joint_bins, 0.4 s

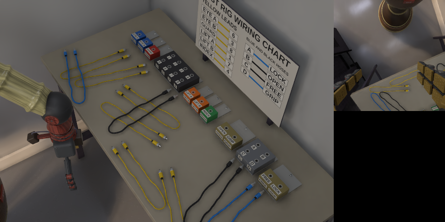R joints 15 -1 23 107 0 51 -15, 482 -120 332, 0 0 -100, 0 100 0, 132. Torso joints 312. Base. Camera 626 -886 1502, 11 62 -78, 99 -17 1

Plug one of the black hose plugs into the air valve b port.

128 129 128 127 128 128 128 255 128 156 125 128
